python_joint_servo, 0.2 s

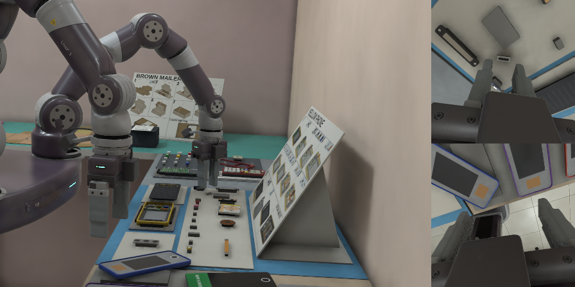R joints 7 5 14 122 0 39 -7, 354 -224 123, 0 0 -100, 0 -100 0, 94. L joints 35 32 15 95 0 37 -74, 405 426 34, 0 0 -100, -63 -77 0, 30. Torso joints 668. Base. Camera 694 -1142 455, -17 97 -19, 98 18 5
right.servo_j([0.122, 0.083, 0.247, 2.128, 0.000, 0.685, -0.122])
right.gripper.move(0.094)
left.servo_j([0.603, 0.566, 0.264, 1.659, 0.004, 0.654, -1.292])
left.gripper.move(0.030)
torso.move(0.668)
base.move(0.000, 0.000, 0.000)

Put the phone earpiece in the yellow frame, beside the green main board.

left.servo_j([0.603, 0.586, 0.278, 1.656, 0.004, 0.625, -1.258])
left.gripper.move(0.027)
